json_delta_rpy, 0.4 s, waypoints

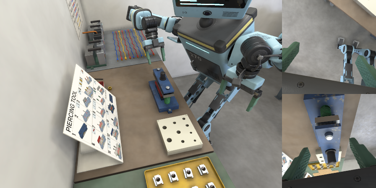R 385 -96 179, 13 50 -85, -97 23 -1, 77. L 340 365 202, 0 0 -100, 0 -100 0, 110. Camera 885 596 681, -36 -66 -66, -85 53 -7

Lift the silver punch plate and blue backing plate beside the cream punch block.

{"right": {"position": {"x": -2.6, "y": -9.5, "z": -28.5}, "rotation": {"roll": 2.1, "pitch": 0.0, "yaw": -7.0}}, "left": {"position": {"x": 0.1, "y": 0.2, "z": -0.4}, "rotation": {"roll": 0.1, "pitch": 0.0, "yaw": 0.0}}}
